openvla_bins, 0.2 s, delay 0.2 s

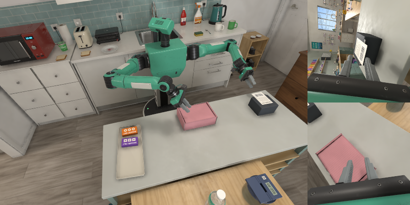R 205 35 927, 68 67 30, -38 67 -64, 30. L 703 -128 1110, 18 86 -49, 2 49 87, 30. Base. Camera 842, -8 -72 -69

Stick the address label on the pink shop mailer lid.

128 128 128 128 128 128 69 130 135 128 128 128 128 70 128 128 128
